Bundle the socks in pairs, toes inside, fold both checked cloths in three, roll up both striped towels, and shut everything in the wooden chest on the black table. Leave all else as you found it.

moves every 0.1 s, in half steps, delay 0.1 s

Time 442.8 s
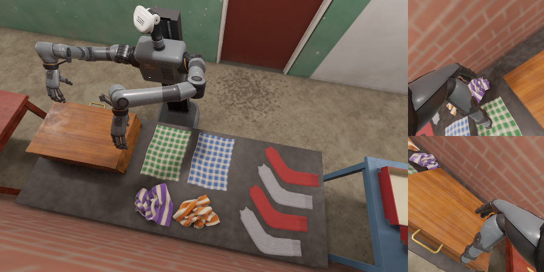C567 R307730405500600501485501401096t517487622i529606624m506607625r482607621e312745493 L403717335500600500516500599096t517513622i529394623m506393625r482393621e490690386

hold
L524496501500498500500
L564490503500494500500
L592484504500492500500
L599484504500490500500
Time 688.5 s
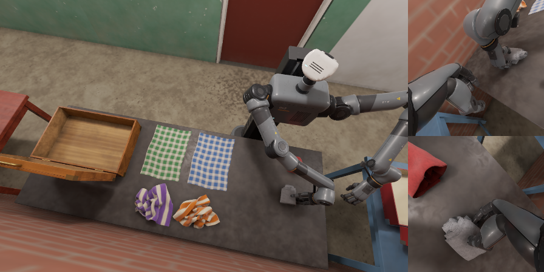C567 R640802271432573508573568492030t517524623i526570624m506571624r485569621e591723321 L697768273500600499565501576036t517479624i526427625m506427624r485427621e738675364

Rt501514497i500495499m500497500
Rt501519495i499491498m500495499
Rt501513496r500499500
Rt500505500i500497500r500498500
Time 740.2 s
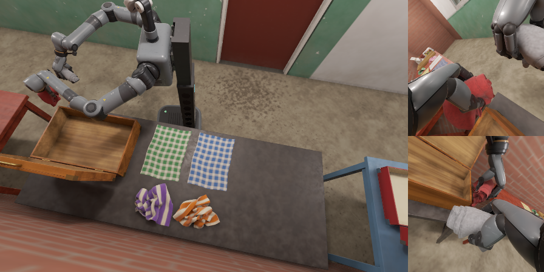C567 R280758456500600500442500418021t516527623i525563624m506565624r486558621e349710544 L263756420500600500582500442019t517473624i525437625m506437625r487443621e364717367

B505500513
B505500511
B504500509
B503500508
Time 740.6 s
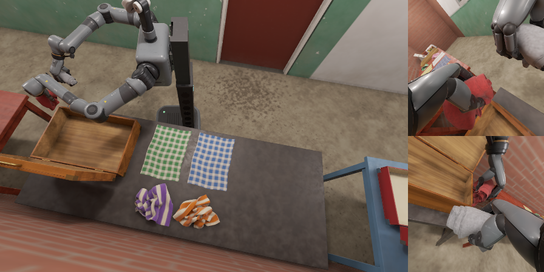C567 R278758450500600500445500416021t516527623i525563624m506565624r486558621e345710541 L263755413500600500584500445019t517473624i525437625m506437625r487443621e365717365

B503500507
B502500505
B501500503
hold
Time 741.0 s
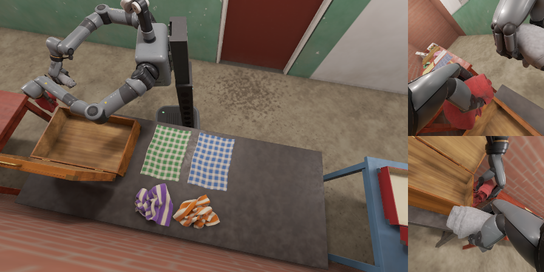C567 R278758447500600500447500415021t516527623i525563624m506565624r486558621e343710539 L263756410500600500585500447019t517473624i525437625m506437625r487443621e366717363

B501500501
B501500502
B502500503
B502500505
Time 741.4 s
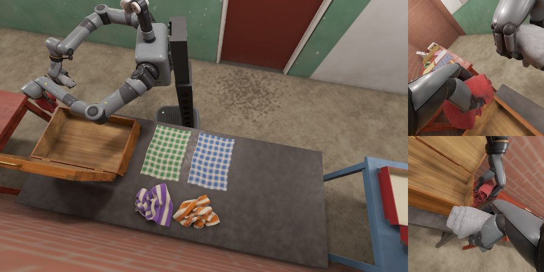C567 R277758446500600500447500415021t516527623i525563624m506565624r486558621e342710539 L263755409500600500585500447019t517473624i525437625m506437625r487443621e366717363

B503500507
B503500509
B504500511
B505500512
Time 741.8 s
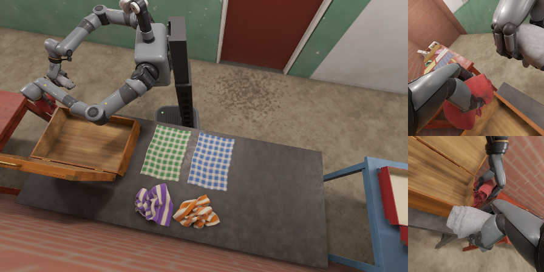C567 R277758442500600500449500414021t516527623i525563624m506565624r486558621e339710536 L263755405500600500586500449019t517473624i525437625m506437625r487443621e367717361

B505500513
B506500514
B506500515
B506500516
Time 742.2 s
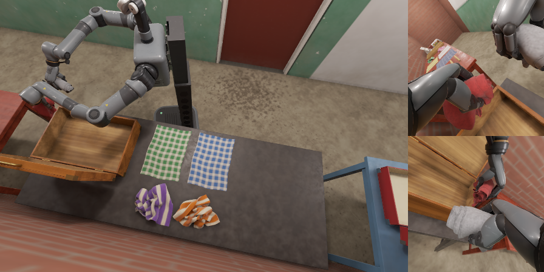C567 R275758436500600500452500412021t516527623i525563624m506565624r486558621e334710532 L263755398500600500588500452019t517473624i525437625m506437625r487443621e369717358

B507500517
B507500517
B507500517
B507500517
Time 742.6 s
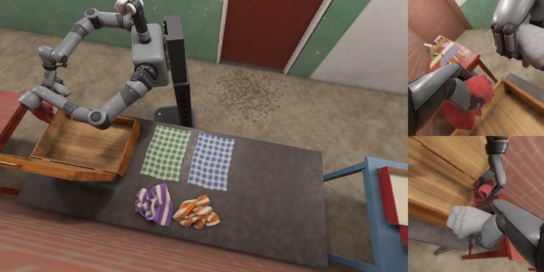C567 R274758427500600500457500410021t516527623i525563624m506565624r486558621e328710526 L264756389500600500590500457019t517473624i525437625m506437625r487443621e372717354

B508500518
B508500518
B507500518
B507500517
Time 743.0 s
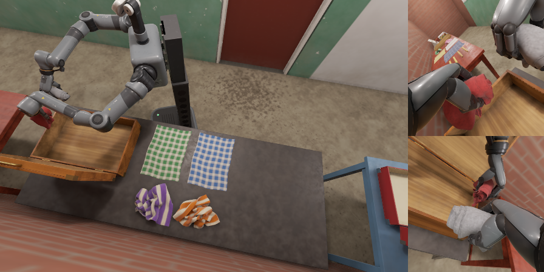C567 R273758419500600500462500408021t516527623i525563624m506565624r486558621e322710520 L265756380500600500592500462019t517473624i525437625m506437625r487443621e375717351

B507500517
B506500516
B506500515
B506500514
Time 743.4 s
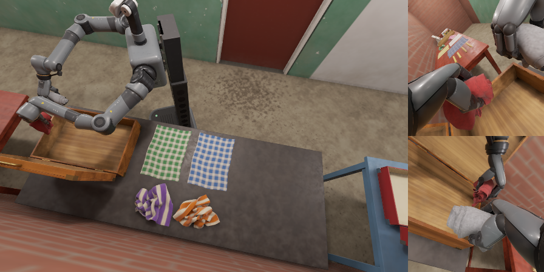C567 R273758410500600500466500406021t516527623i525563624m506565624r486558621e316710514 L267756371500600500594500466019t517473624i525437625m506437625r487443621e378717348

B506500513
B505500512
B504500510
B503500509
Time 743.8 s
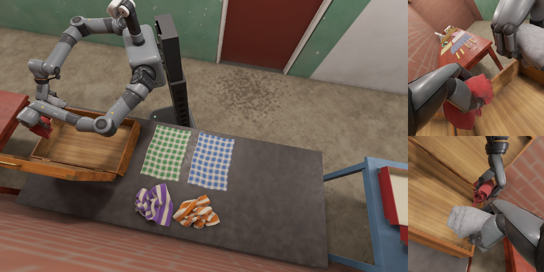C567 R273758404500600500470500405021t516527623i525563624m506565624r486558621e313710510 L269756364500600500595500470019t517473624i525437625m506437625r487443621e380717345

B503500507
B503500506
B502500504
B501500503
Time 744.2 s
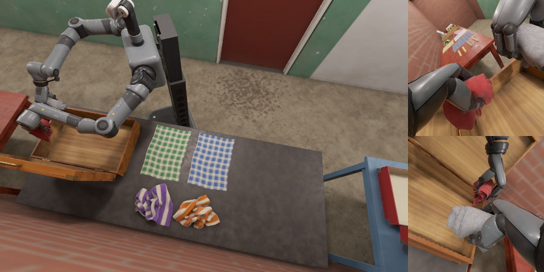C567 R273758400500600500472500404021t516527623i525563624m506565624r486558621e311710507 L270755361500600500596500472019t517473624i525437625m506437625r487443621e381717344

B501500503
B505500511
B511500526
R498502496 L498502496 B515501539
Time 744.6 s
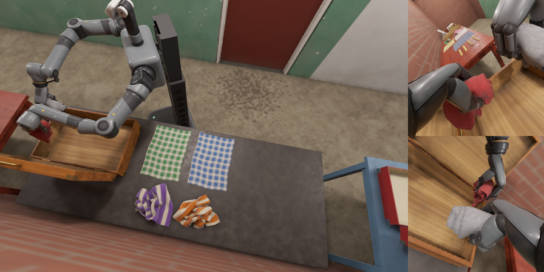C567 R274757397500600500474500403021t516527623i525563624m506565624r486558621e307710503 L271755357500600500597500474019t517473624i525437625m506437625r487443621e383717342

L499506492 B514501538
L502502494 B509500523
hold
R503494512 L502490514
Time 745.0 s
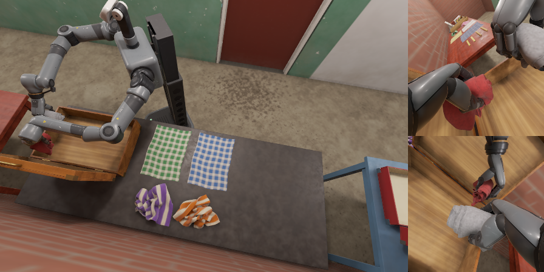C567 R276758379501600501483501401021t516527623i525563624m506565624r486558621e301710491 L277757340500600501599500483019t517473624i525437625m506437625r487443621e390717338

hold
R499500502 L499500502
hold
hold
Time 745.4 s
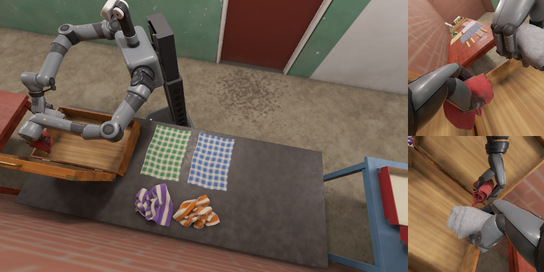C567 R275758382500600500482500402021t516527623i525563624m506565624r486558621e301710493 L276755343500600500598500482019t517473624i525437625m506437625r487443621e388717338

hold
hold
hold
hold
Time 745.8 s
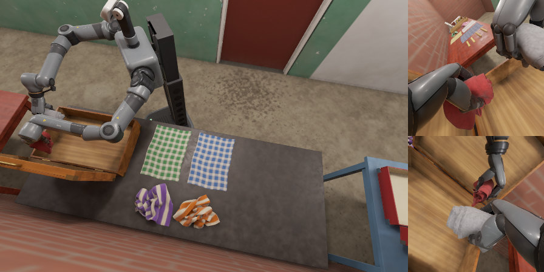C567 R275757382500600500483500402021t516527623i525563624m506565624r486558621e301710493 L276755343500600500598500482019t517473624i525437625m506437625r487443621e389717338

hold
hold
hold
hold
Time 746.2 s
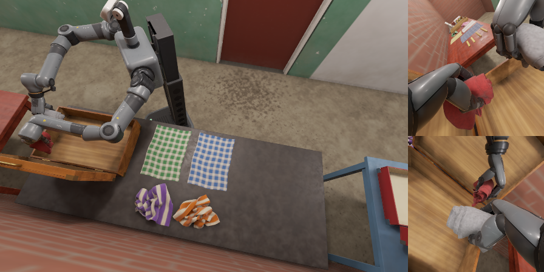C567 R275758382500600500483500402021t516527623i525563624m506565624r486558621e301710493 L276756342500600500598500482019t517473624i525437625m506437625r487443621e389717338

hold
hold
hold
hold
R501522498 L504522501
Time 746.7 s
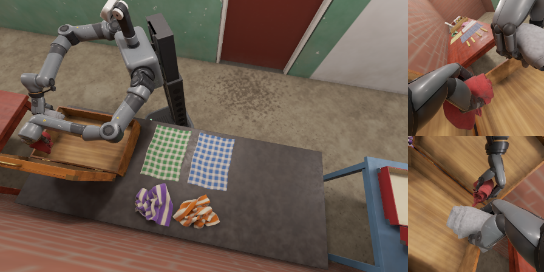C567 R275758382500600500483500402021t516527623i525563624m506565624r486558621e301710492 L276755342500600500598500483019t517473624i525437625m506437625r487443621e389717338

R502544497 L506546499
R502556494500498500500 L507558498500498500500
R502554494 L507556498
R504554495 L508556499
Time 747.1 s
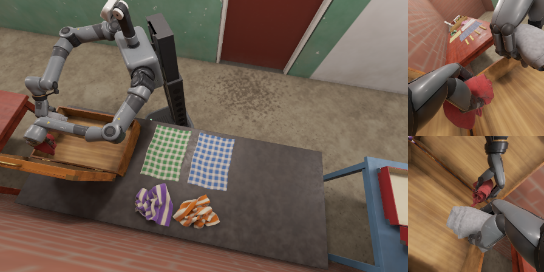C567 R276767381500600500483500401021t516527623i525563624m506565624r486558621e302715491 L277765342500600500599500483019t517473624i525437625m506437625r487443621e390721338

R502552497 L510556500500498500500
R502552497 L510556500
R504554495500498500500 L507554501
R501554496e506520492 L507554498
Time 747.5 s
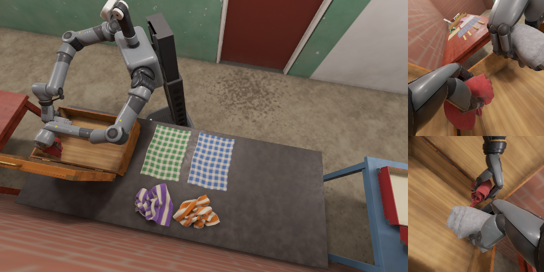C567 R276778380500600500484500401021t516527623i525563624m506565624r486558621e303721489 L279777342501600500599499484019t517473624i525437625m506437625r487443621e392727338

R502554497e504516488 L506554499499498502500
R501546498e505518491 L504550501
R501542498 L500542500
R500540500 L497538500
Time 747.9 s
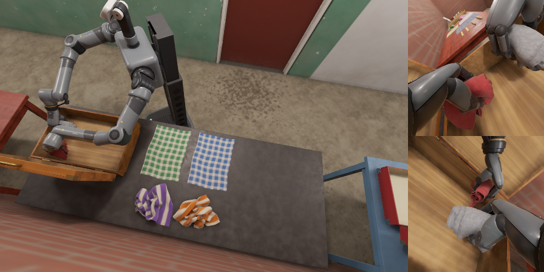C567 R277789380500600500485500401021t516527623i525563624m506565624r486558621e304725487 L280788342500600500599500485019t517473624i525437625m506437625r487443621e392731340

R499538502 L496538502
R500528503499500502500 L494530501
R503522505 L492522501
R501516508 L490516503
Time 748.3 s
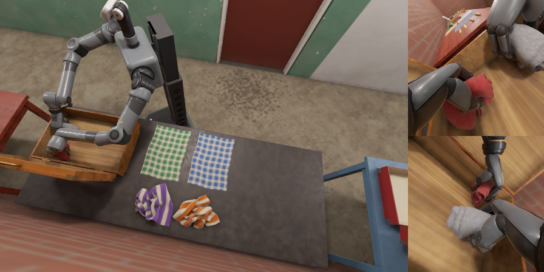C567 R277797380500600500485500401021t516527623i525563624m506565624r486558621e305728487 L278795342500600500599500485019t517473624i525437625m506437625r487443621e390734342

R501514508 L489514504
R501514508 L488514503
R501516508 L489514501
R503512510 L488512503
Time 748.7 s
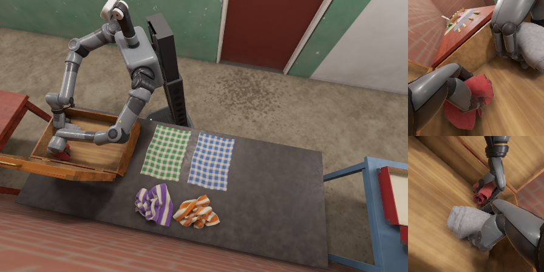C567 R277800382500600500485500401021t516527623i525563624m506565624r486558621e305730489 L276799342500600500599500485019t517473624i525437625m506437625r487443621e387735344

R504510511 L488508503
R503508512 L488506503
R500508513 L488506503
R501504508 L492504501
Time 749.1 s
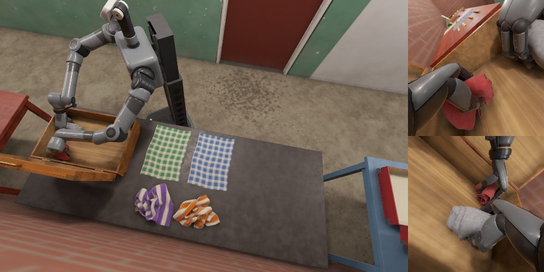C567 R277802384500600500485500401021t516527623i525563624m506565624r486558621e305731491 L273801343500600500599500485019t517473624i525437625m506437625r487443621e384736346

hold
hold
hold
hold
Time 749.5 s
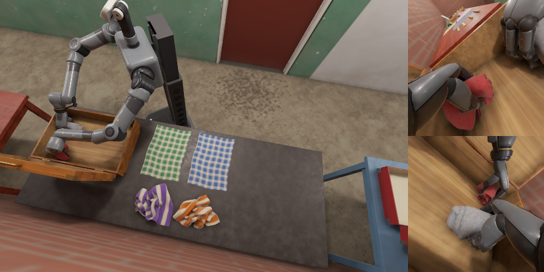C567 R277803385500600500485500401021t516527623i525563624m506565624r486558621e305731491 L272801343500600500599500485019t517473624i525437625m506437625r487443621e384736347

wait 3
R500500500t500499501i500501501m500502501r500502500 Lt500499500i500499500m500499500r500498501
Rt500488502i501513503m500513502r499514502 Lt500511502i501487502m500487502r499485503
Rt500473502i503528502m500528502r497529502 L500502500t500527501i503471501m500476502r497470503
Rt501469499i503533499m500532499r497533501 Lt500532499i503466499m500465499r496460499
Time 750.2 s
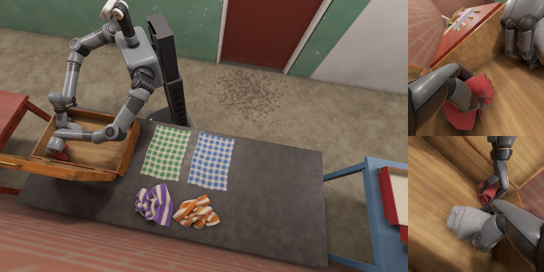C567 R277803385500600500485500401045t516515626i526576627m506577626r485571623e305731491 L272801343500600500599500485041t516483626i526425627m506425627r485430624e384736347

Ri502525498r497530498 Li502475498
Rm500512498
Lr499494499
hold
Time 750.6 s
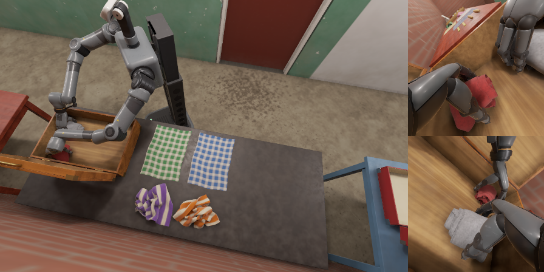C567 R277803385500600500485500401091t517493623i529601625m506601625r483600622e305731491 L272802343500600500599500485090t516506624i528400625m506399624r483400621e384736347

hold
R500502500
hold
hold
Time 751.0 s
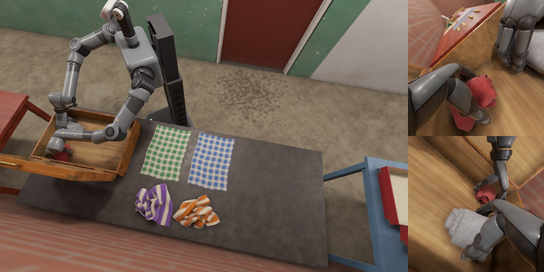C567 R277803385500600500485500401092t517493623i529601625m506601625r483601621e305731491 L272802343500600500599500485091t516507623i528400625m506399624r483399621e384736347

L500500500
hold
R500500500
R500502500 L500502500
Le498492499
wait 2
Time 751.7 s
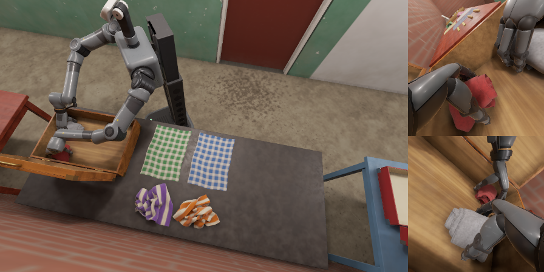C567 R277803385500600500485500401092t517493623i529601625m506601625r483601621e305731491 L272802343500600500599500485091t516507623i528400625m506399624r483399621e383735347

R502502501
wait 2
L500500500
R500500500 L502502501
hold
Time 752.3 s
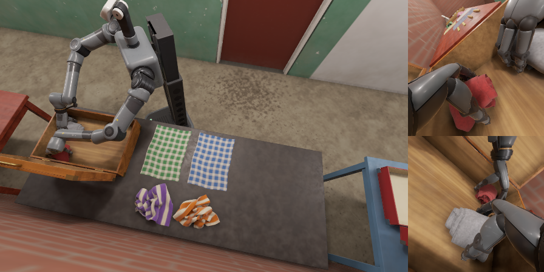C567 R277804385500600500485500401092t517493623i529601625m506601625r483601621e305731491 L272802343500600500599500485091t516507623i528400625m506399624r483399621e383736347

R500502500
hold
hold
hold
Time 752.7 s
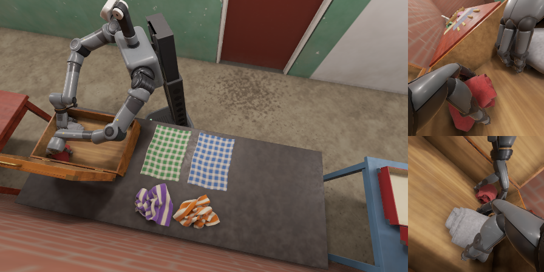C567 R277804385500600500485500401092t517493623i529601625m506601625r483601621e305731491 L273802343500600500599500485091t516507623i528400625m506399624r483399621e384736347

R500484500 L500486500
R500470500 L500472500
R500464500 L500466500
R502466501 L502466501
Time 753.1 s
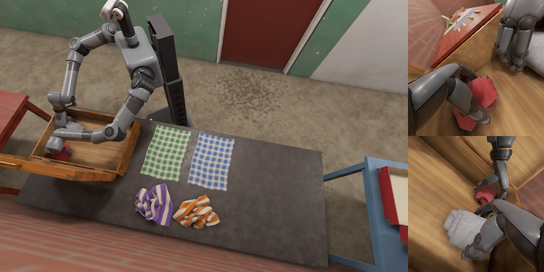C567 R277799385500600500485500401092t517493623i529601625m506601625r483601621e305729492 L273798343500600500599500485091t516507623i528400625m506399624r483399621e384734345

R502466501 L501466498
R500466500 L501466498
R500464500 L500468500
R499462502e492474504 L503464500
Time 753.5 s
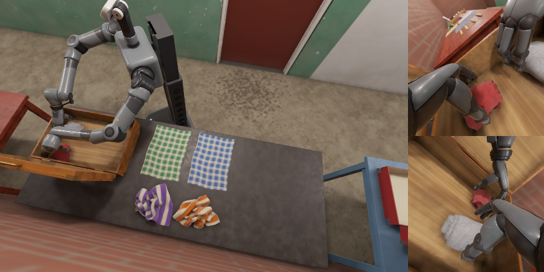C567 R277792385500600500485500401092t517493623i529601625m506601625r483601621e303726493 L273791343500600499599500485091t516507623i528400625m506399624r483399621e385731344

R498452506500504500500 L509454502501496498500
R497440510500508500500 L513442503501490498500
R495434516500512500500 L518436504500488500500
R495432516500512500500 L518434504500488500500
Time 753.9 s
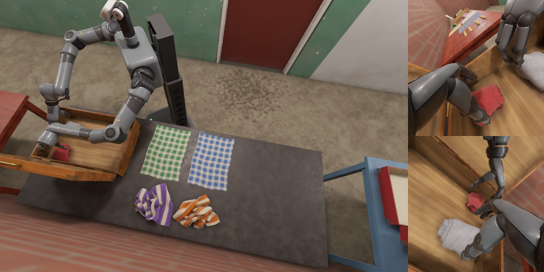C567 R276780387500600499479499402092t517493623i529601625m506601625r483601621e302720497 L275779343500600500600500491091t516507623i528400625m506399624r483399621e389727340

R494434513501512498500 L518436504500488500500
R494434513501510498500 L515438504500490500500e517470485
R493434515500510500500 L516438502500490500500e514466486
R494438513500510500500 L516440502500490500500
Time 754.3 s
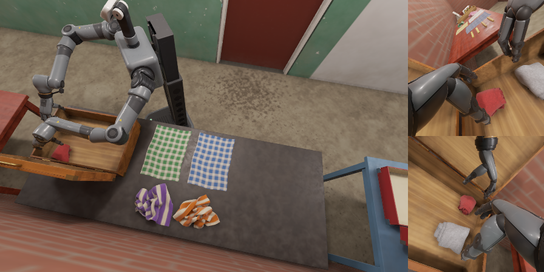C567 R275765390500600500471500404092t517493623i529601625m506601625r483601621e301714501 L279765344500600500600500499091t516507623i528400625m506399624r483399621e393721337

R498462509 L510462503501494498500
R500486503
R498500499500502500500
L497502500500500500500
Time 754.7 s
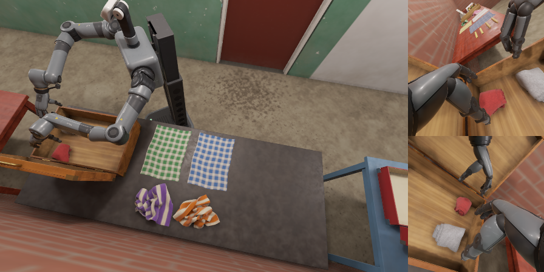C567 R275760391500600500468500405092t517493623i529601625m506601625r483601621e300712502 L280761344500600500600500502091t516507623i528400625m506399624r483399621e394719336

hold
L502498501
hold
hold
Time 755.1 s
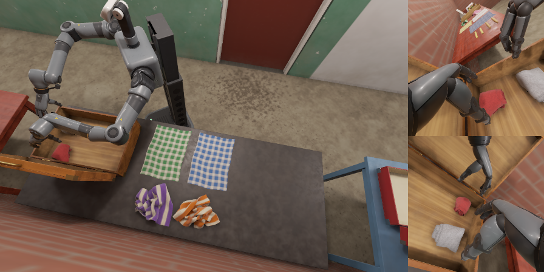C567 R275760391500600500468500405092t517493623i529601625m506601625r483601621e300712502 L280761344500600500600500502091t516507623i528400625m506399624r483399621e394719336

B496500500
B486500500
B472500499
B458500497
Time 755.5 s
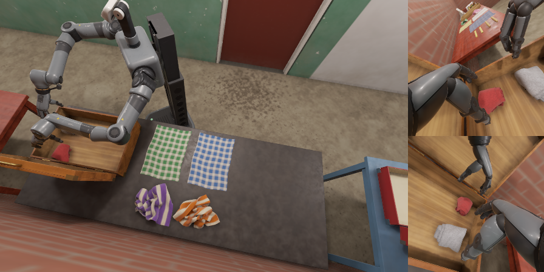C567 R279761392501600500468500405092t517493623i529601625m506601625r483601621e306712504 L285762345501600500600499503091t516507623i528400625m506399624r483399621e400719338

B447501496
B442501496
B442501498
B446500500
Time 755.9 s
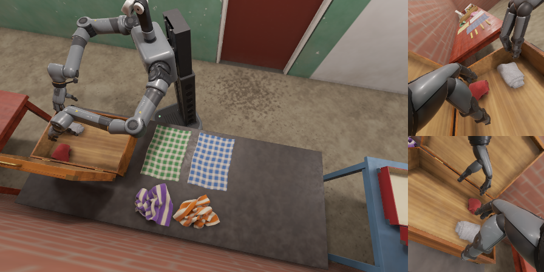C567 R302760404500600499468499405092t517493623i529601625m506601625r483601621e327712515 L308760358500600500600500502091t516507623i528400625m506399624r483399621e421719349

B454500500
B467500500
B482500499
B494500502
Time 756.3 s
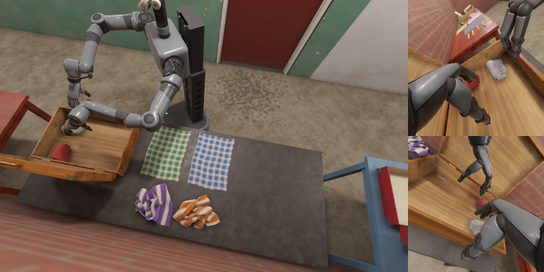C567 R316760411499600499467499405092t517493623i529601625m506601625r483601621e341712522 L321760364500600500600500502091t516507623i528400625m506399624r483399621e434719355

R491506498501500498500 B499500511
B500500523
R504498495 B499500535
L510496497 B498500544
